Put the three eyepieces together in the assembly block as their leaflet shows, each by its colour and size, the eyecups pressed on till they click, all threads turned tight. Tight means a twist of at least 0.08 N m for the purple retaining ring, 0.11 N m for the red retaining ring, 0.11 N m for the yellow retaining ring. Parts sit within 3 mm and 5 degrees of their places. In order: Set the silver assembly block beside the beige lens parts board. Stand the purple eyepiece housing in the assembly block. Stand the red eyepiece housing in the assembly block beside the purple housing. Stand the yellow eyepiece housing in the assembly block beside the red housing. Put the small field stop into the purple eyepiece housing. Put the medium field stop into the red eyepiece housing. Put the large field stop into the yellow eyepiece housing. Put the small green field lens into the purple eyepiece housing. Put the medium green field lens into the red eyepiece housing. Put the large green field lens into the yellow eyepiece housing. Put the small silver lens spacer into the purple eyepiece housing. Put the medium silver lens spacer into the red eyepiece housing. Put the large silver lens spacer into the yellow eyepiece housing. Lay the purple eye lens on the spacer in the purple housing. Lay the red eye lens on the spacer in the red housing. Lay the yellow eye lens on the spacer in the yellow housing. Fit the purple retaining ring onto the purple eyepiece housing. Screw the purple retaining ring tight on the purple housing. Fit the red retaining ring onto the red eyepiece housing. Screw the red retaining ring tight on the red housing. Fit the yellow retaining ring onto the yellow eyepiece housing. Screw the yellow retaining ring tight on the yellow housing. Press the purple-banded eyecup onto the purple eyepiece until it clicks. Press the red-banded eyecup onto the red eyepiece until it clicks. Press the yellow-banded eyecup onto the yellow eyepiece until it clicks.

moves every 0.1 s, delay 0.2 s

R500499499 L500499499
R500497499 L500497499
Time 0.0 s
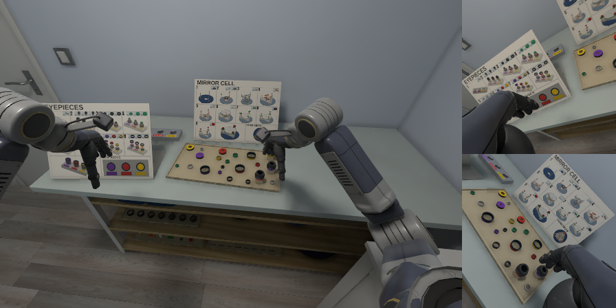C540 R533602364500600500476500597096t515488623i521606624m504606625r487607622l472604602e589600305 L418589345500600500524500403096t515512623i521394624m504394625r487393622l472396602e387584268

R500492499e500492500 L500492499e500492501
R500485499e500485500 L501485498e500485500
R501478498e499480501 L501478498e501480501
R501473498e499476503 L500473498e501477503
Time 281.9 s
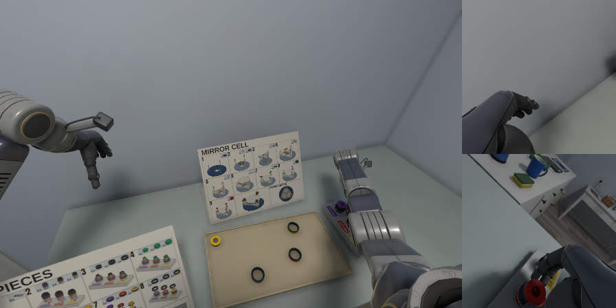C540 R614664358500600500544500410029t516523624i524568625m506568624r490543556l478542551e580603309 L418589345500600500524500403096t515512623i521394624m504394625r487393622l472396602e387584268

Rt501508499i499496499m500496499
Rt500499500i500499500m500499500
R499499499t500498500i500501500m500501500
Rt500497500i500503500m500503500
Rt500497500i500504500m500504500
Rt500496500i500505500m500506500r500499502l500499501
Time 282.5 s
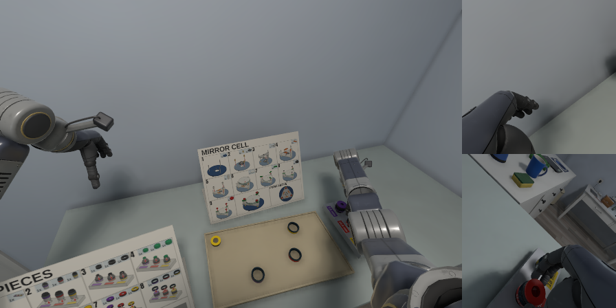C540 R614664358500600500544500410034t516521624i524570625m506570625r490543556l478542551e580604309 L418589345500600500524500403096t515512623i521394624m504394625r487393622l472396602e387584268

Rt500498500i500504500r501496504l501497503
Rr500499505l501498505
R500499498r500499503
Rr500500506
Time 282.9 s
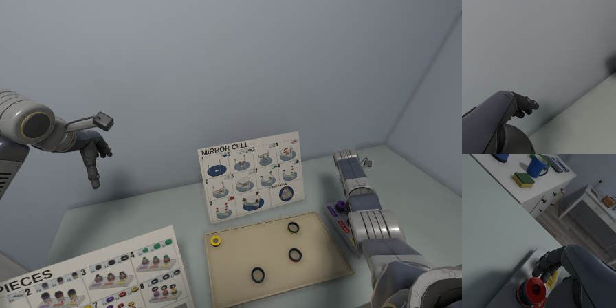C540 R614664358500600500544500410042t515518624i524575625m506575625r490540559l478539554e580604308 L418589345500600500524500403096t515512623i521394624m504394625r487393622l472396602e387584267

R500498499l500500502
R500497499r500499505
R500497499500491499500r500500502l500500502
R501498499500475499500r500500501e508523478
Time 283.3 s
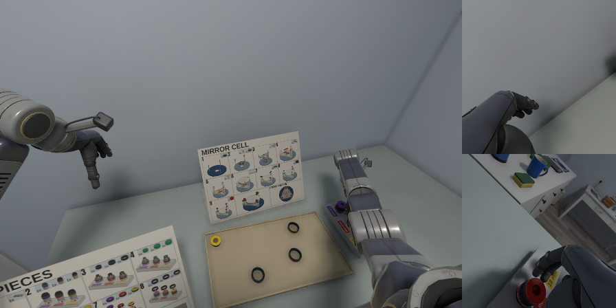C540 R614664358500600500544500410042t515518624i524575625m506576625r490540565l478539557e580604309 L418589345500600500524500403096t515512623i521394624m504394625r487393622l472396602e387584267

R500500498500464500500l501500502
R499500498500457501500
R499499498500452501500
R499499499500449500500e511524454
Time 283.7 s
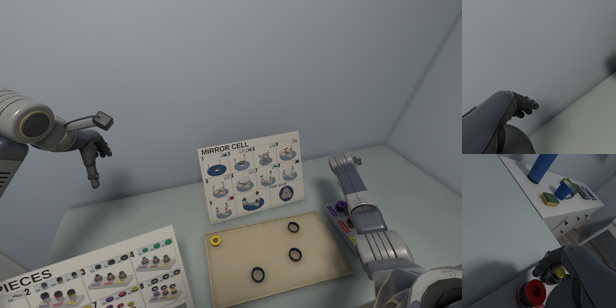C540 R615664358500600500582500442042t515518624i524575625m506576625r490540566l479539559e584615295 L418589345500600500524500403096t515512623i521394624m504394625r487393622l472396602e387584267

R499499499501448500500
R498499499500449500500e507516453
R499499499500449500500
R499499500500449501500e505508460
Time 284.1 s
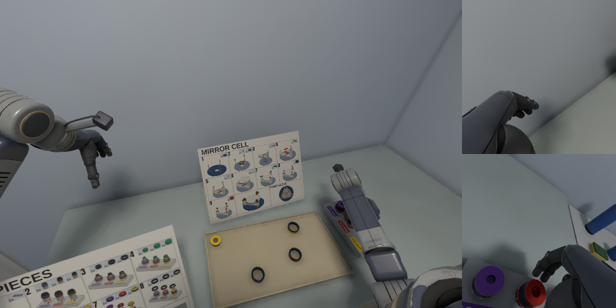C540 R615664358500600500599500516042t515518624i524575625m506576625r490540566l479539559e588625275 L418589345500600500524500403096t515512623i521394624m504394625r487393622l472396602e387584268

R500500499500449501500
R500500499501448500500e512496471
R500499499501449500500
R502499499500451500500
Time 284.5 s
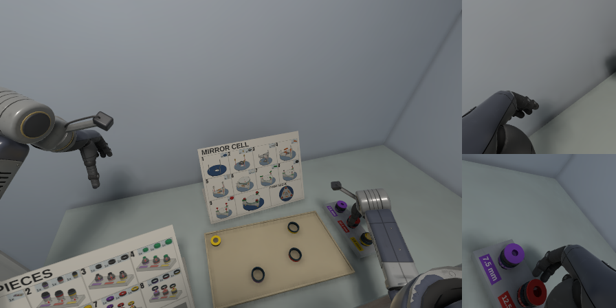C540 R614664358500600500558500581042t515518624i524575625m506576625r490540566l479539559e591626259 L418589345500600500524500403096t515512623i521394624m504394625r487393622l472396602e387584268

R502499499500452501500
R502499499500453501500
R501499499500454501500
R500499499500452501500
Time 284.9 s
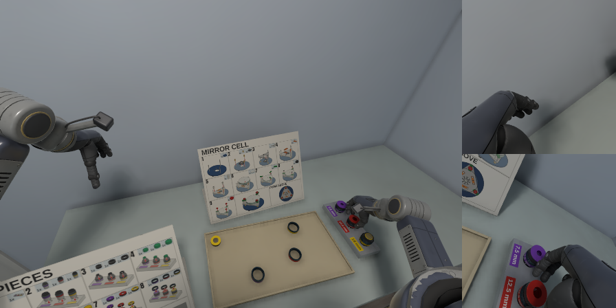C540 R614664358501600499489501599042t515518624i524575625m506576625r490540566l479539559e601618258 L418589345500600500524500403096t515512623i521394624m504394625r487393622l472396602e387584268

R500498499500450501500
R500498500501450501500
R500498500501452501500
R499497500501460500500
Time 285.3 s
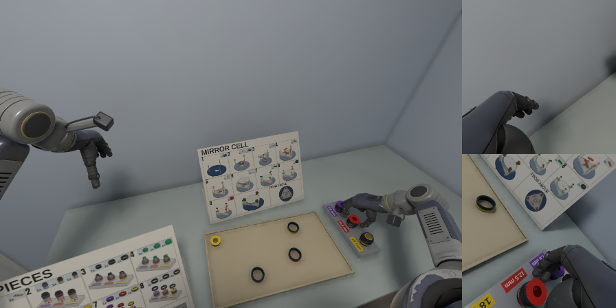C540 R614664358500600499425501566042t515518624i524575625m506576625r490540566l479539559e607607274 L418589345500600500524500403096t515512623i521394624m504394625r487393622l472396602e387584268

R499497499501478500500
hold
hold
hold
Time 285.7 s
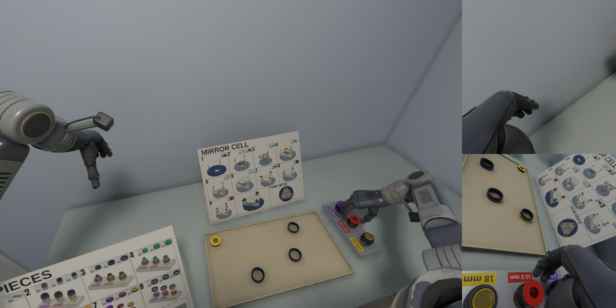C540 R614664358499600500406499534042t515518624i524575625m506576625r490540566l479539559e606600286 L418589345500600500524500403096t515512623i521394624m504394625r487393622l472396602e387584267

hold
Rt500502500i500499500m500499500
Rt500505500i500495500m500496500
hold
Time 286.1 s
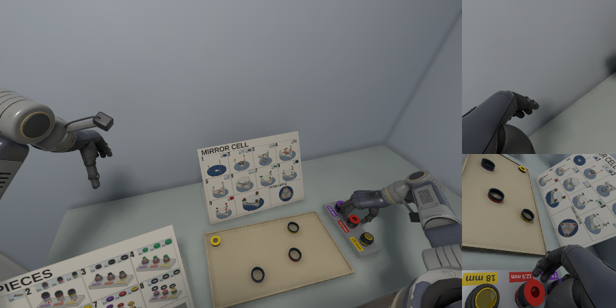C540 R614664358499600500406500534042t515518624i524575625m506575625r490540566l479539559e606600287 L418589345500600500524500403096t515512623i521394624m504394625r487393622l472396602e387584268

Rt499504500i500495500m500496500
Rt499504500i500495500m500496500
Rt500499500m500496500
Ri499500500m500496500
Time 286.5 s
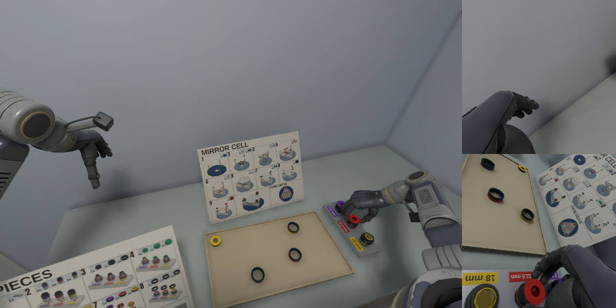C540 R614664358500600500406500534033t515522624i524570625m506571625r490540566l479539559e606600287 L418589345500600500524500403096t515512623i521394624m504394625r487393622l472396602e387584268

Rm500499501
Rt500508499i499497500m500499500
Rt501515498i500493499m500497499r500500497l500500498
Rt501512498i500494499
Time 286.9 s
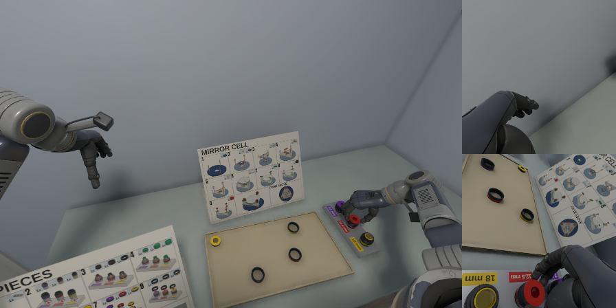C540 R614664358500600500406500534033t515521624i523569625m506569626r490540566l479539559e606600287 L418589345500600500524500403096t515512623i521394624m504394625r487393622l472396602e387584267

R499500499t501512497i499493498m500496498r500500497l501500497
R499502499t501512497m500495498r500500497
R499502499500513499500r500500497l501501498e506507484
R499502499500530499500t501514497i499493498r500500497l500500498
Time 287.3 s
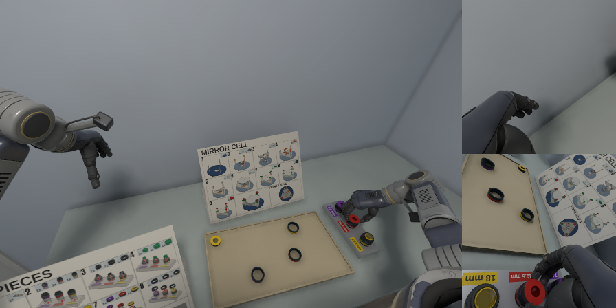C540 R614664358500600500406500534030t515523624i524568625m506568625r490540563l479539556e606600287 L418589345500600500524500403096t515512623i521394624m504394625r487393622l472396602e387584268

R499502498500542500500t501516496i499492498m500494498r500500497l500500498
R500502498500548500500t501518496i499491498l500500498
R499501498500550500500t502517496r500501497l500501498
R499501499500549500500l500501498e487523465
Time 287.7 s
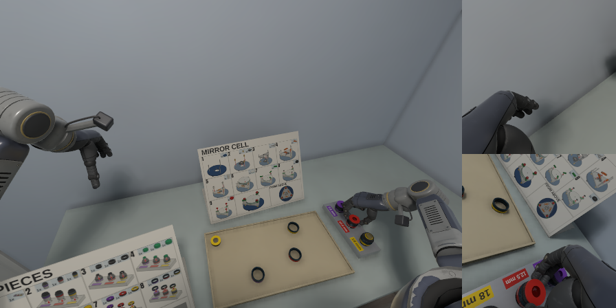C540 R615664358500600499439501579030t514523624i524568625m507568625r490540559l479539554e607610268 L418589345500600500524500403096t515512623i521394624m504394625r487393622l472396602e387584268

R498501499501546500500m499493498
R498501499501545500500
R499501500500545500500t503517496r499501499l500501499
R499501500500547500500
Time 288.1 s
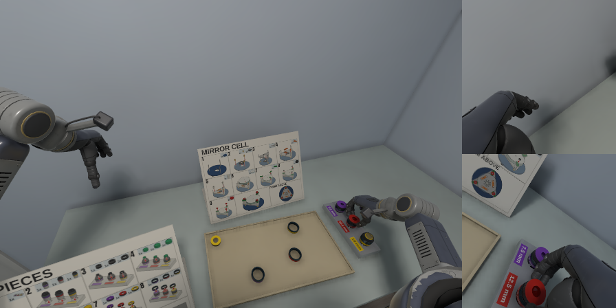C540 R615664358500600500505500600029t514524624i524568625m506568625r490541557l479540552e600619256 L418589345500600500524500403096t515512623i521394624m504394625r487393622l472396602e387584268

R499501499500549500500
R499501499500550500500t504517496r500502499e483510522
R499501499500551499500
R499501499500552499500
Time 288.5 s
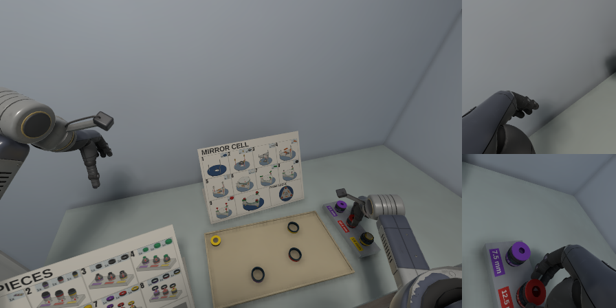C540 R615664358499600500570501572029t514524624i524568625m506568625r490542556l478541551e592626261 L418589345500600500524500403096t515512623i521394624m504394625r487393622l472396602e387584268

R499501499500553500500e495491545
R499500499499552500500
R499500500499552500500
R499500500500552499500
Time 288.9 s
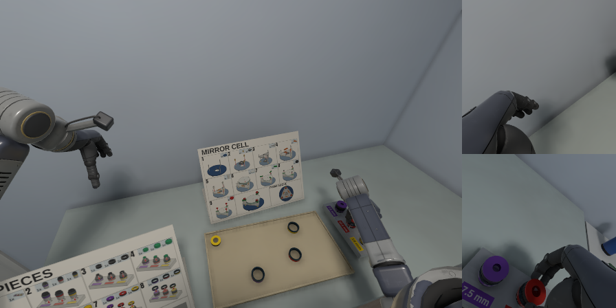C540 R615664358500600501600500502029t515524624i524568625m506568625r490543556l478541551e588623279 L418589345500600500524500403096t515512623i521394624m504394625r487393622l472396602e387584268

R499500499500552499500e488472550
R499500499500549500500
R499500499500543501500
R499500499500538501500
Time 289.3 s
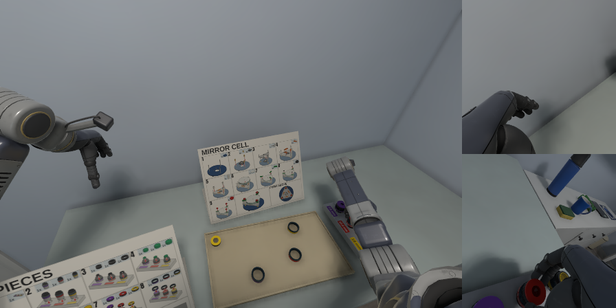C540 R615665358501600500573500432029t515524624i524568625m506568625r490543556l478541551e583613299 L418589345500600500524500403096t515512623i521394624m504394625r487393622l472396602e387584268

R498500499500524500500
R498500499500509500500
hold
hold
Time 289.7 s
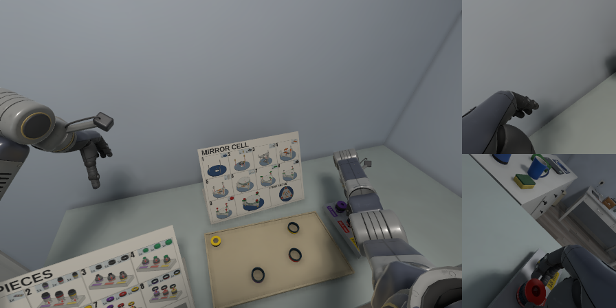C540 R615665358501600500544499410029t515524624i524568625m506568625r490543556l478541551e580603309 L418589345500600500524500403096t515512623i521394624m504394625r487393622l472396602e387584267

Rt501513497i499492498m500495498
Rt500505499i499497499m500498499
Rt500499500i500501500m500501500
Rt500498500i500502500m500502500
Rt500497500i500503500m500503500
Rt500496500i500504500m500504500
Ri500505500m500505500r500499502l501498502
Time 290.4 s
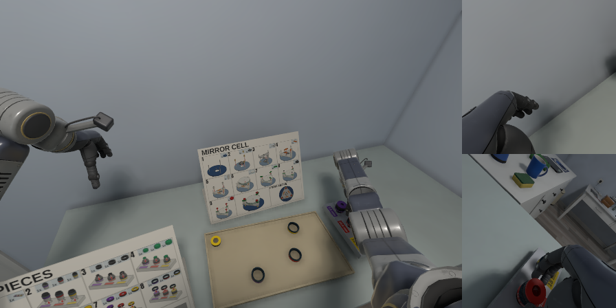C540 R614665358500600500544500410034t515522624i524571625m506571625r490543556l478541551e580603309 L418589345500600500524500403096t515512623i521394624m504394625r487393622l472396602e387584267

Rr500498506l501498505
Ri500502500r500498504l500499504
Rt500499500r500497504l500499503
Rm501500501r500499505l500500502
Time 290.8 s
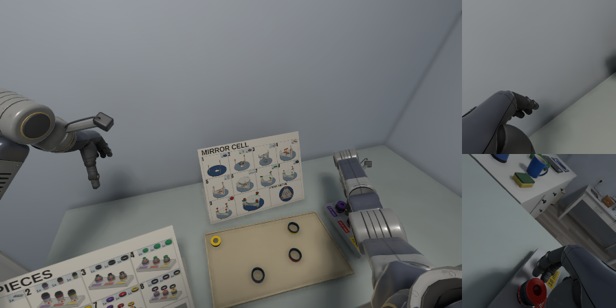C540 R614665358500600500544500410042t515519624i524576625m506576625r490541560l479539555e580603309 L418589345500600500524500403096t515512623i521394624m504394625r487393622l472396602e387584267

R500498499
R500497499500498500500l501500502
R500498499500485500500r500500502
R500499498500471500500r500500501l500500502
